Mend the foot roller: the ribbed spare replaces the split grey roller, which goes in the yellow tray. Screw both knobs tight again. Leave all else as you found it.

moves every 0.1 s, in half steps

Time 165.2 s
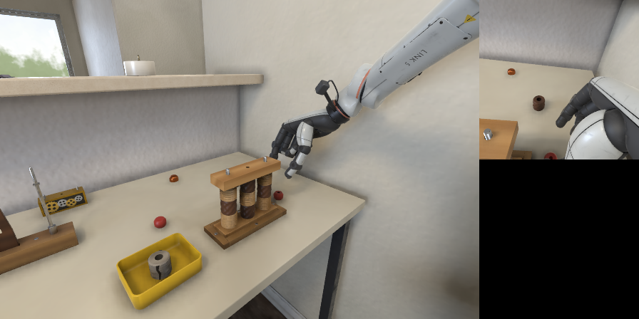C521 R529567395456588482463500593036t522525677i522603678m509562606r486557594l470555584e571471281

R506586503491506525500t500509500i500496500
R506590501493506521500t500501500i500496500m500500499r500500499
R504576499t501507499i501488499m500500496r500500496l500501497
R500554498t499500500i499500500m500501500r499500500l500500501
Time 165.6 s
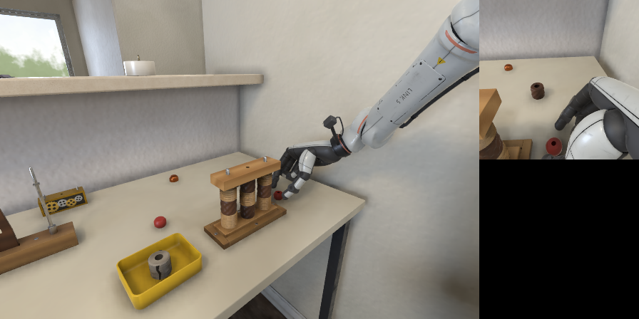C521 R530585395445581480465500594025t522532676i522595678m509562603r486557592l470556583e573475294

R500526498t500509499i500495499m500500499r500500499l500500499
Rt499500500i499505500m500500503r500500502l500500502
hold
R500498498500500500500i499504501
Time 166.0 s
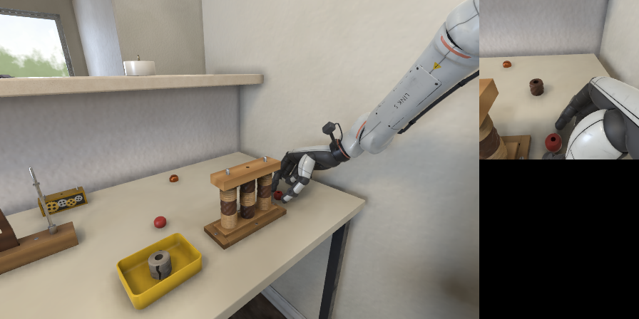C521 R530587395445581480466500594026t521533676i522600678m509562606r486557594l469556584e573475296

hold
hold
R501498494
R503498490
R501500492
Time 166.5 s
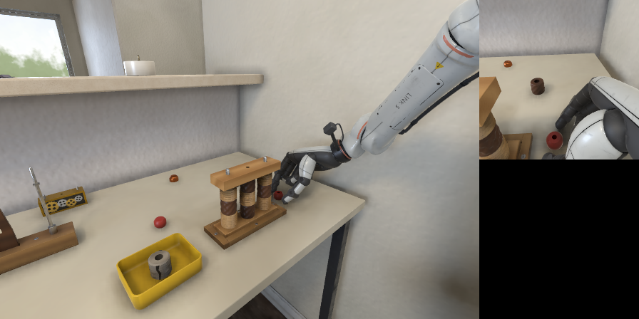C521 R530587394445581480466500594027t521533676i521601678m509562606r486557594l469556585e573475295

hold
R500498498
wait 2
Ri500498500
Rt500505501i500494500
Ri500494500
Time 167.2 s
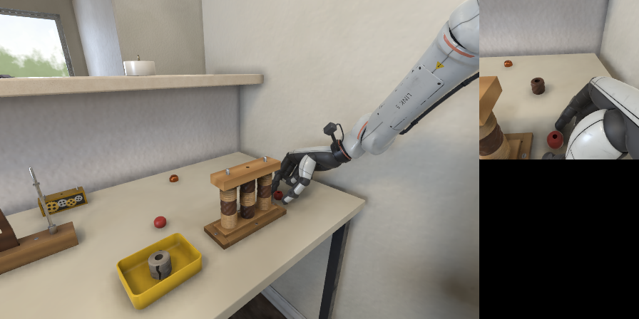C521 R530587394445581480466500594023t521535677i521597678m509562606r486557594l469556585e573475295

Rt500505500i500494500
Rt500506500i500494500
Rt500506500i500494500
Rt500505500i500493500
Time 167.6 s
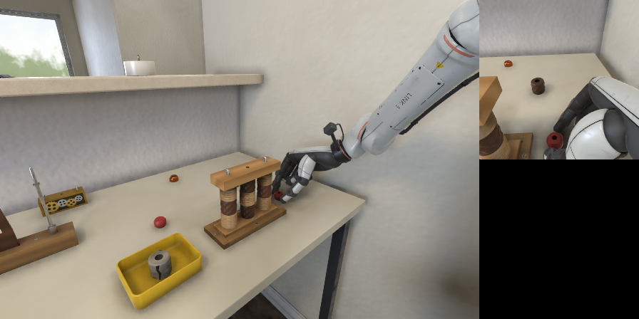C521 R530587394445581480466500594013t521542677i522590679m509562606r486557594l469556585e573475295

Rt500505500i500493500
Rt500502499i500497499
Rt501506498i501494498m500500498r500500499l501500499
Rt501510497i502491497m500499495r500500496l501500496
Rt501512497i502490497
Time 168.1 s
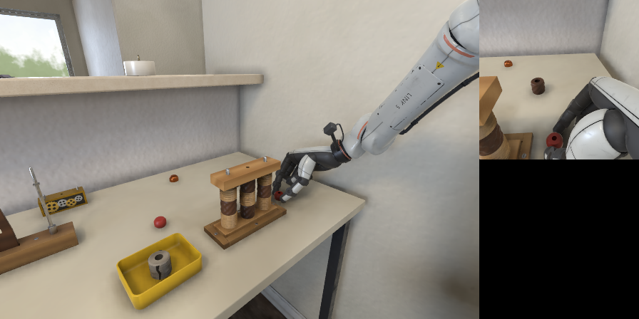C521 R530587394445581480466500594010t521543677i522588678m509561603r486557591l470556582e573475295

Rm500500495r500500496l501501496
Ri501490497m500500495r500500496l501501496
Rr500500496
Rm500500496r500501496l500501497
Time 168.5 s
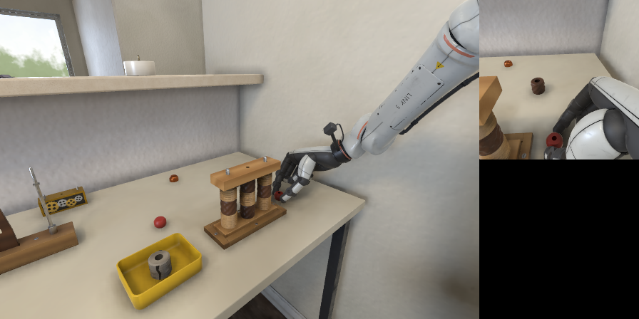C521 R530587394445581480466500594010t521543677i522587678m509561597r486557586l470557578e573475295

Rm500500496r500501496l500501497
hold
R500482498m500500496r499501496l500501497
R500456498502502498500
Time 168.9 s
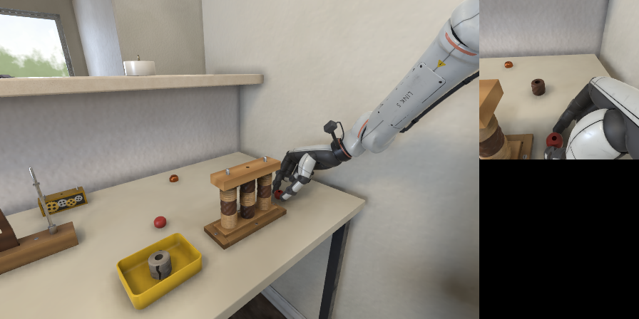C521 R530584394446581480466500594010t521543677i522587678m509562593r486558582l470558574e573475294

R498446502506506483500m500501497r499502497l500501498
R493454507510512464500
R489464511511516458500m500502498r500502499
R492474513511514462500
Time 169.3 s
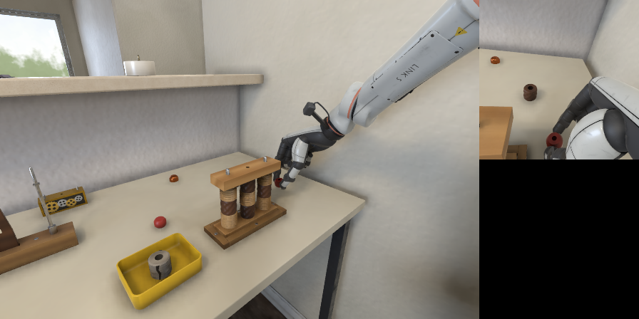C521 R530576396465593490475501597011t521543677i522587678m510563590r486560580l469559573e570471281

R494484513510510468500
R494488513508510471500
R495490511506510471500
R495492511505510473500
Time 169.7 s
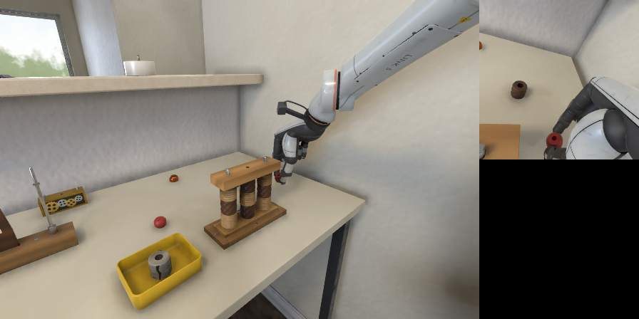C521 R530574399483599496482500598011t521543677i522587678m510564589r486560580l469559573e568470277

R493494511505508473500
R493494511505508473500
R495496511503510473500
R496496513502510471500
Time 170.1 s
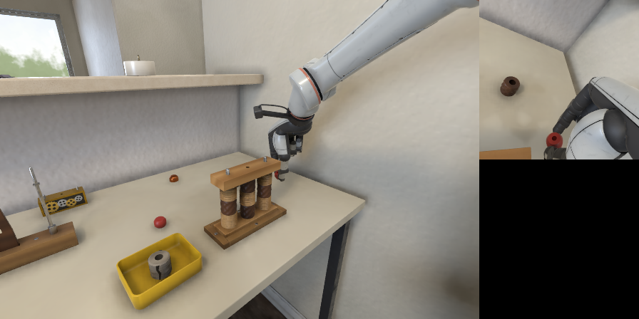C521 R530573402505600500489501599011t521543677i522587678m510564589r486560580l469559573e566470278

R494498515502512467500
R494498517503512463500
R492502519503514459500
R491506525500518450500
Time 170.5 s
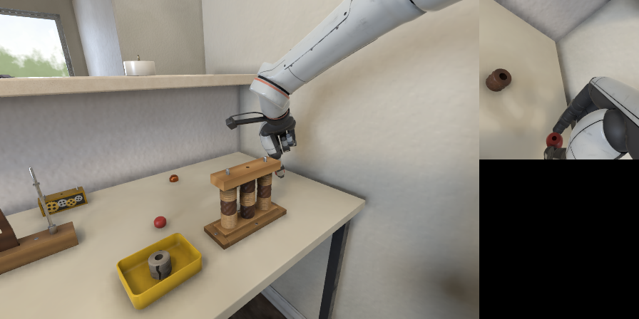C521 R530572406528596501498500600011t521543677i522587678m510564589r486560580l469559573e560472286

R490512530497520444500
R489520528495520444500
R491530523495518444500
R494540515493518446500
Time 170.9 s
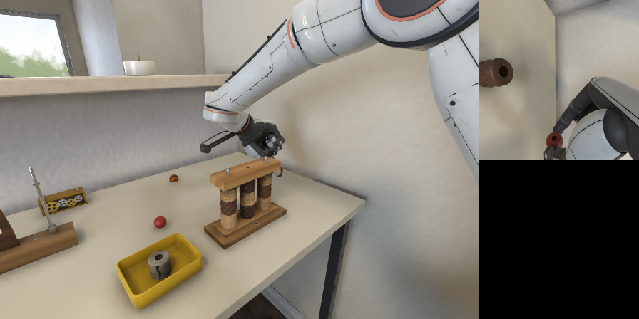C521 R529575412563578492513500599011t521543677i522587678m510564589r486560580l469559573e543484304

R495546509490518451500
R496552502491512465500
R500552498496506482500
R503534496
